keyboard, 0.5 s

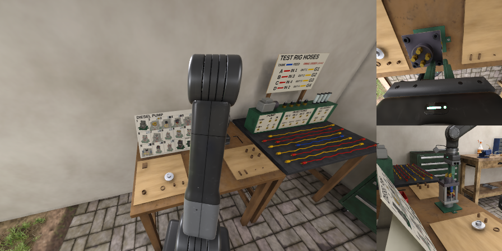R 160 539 537, 0 100 0, 98 0 21, 19. Base. Camera 700, 0 55 84, 100 0 0

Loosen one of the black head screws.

> d1 e59
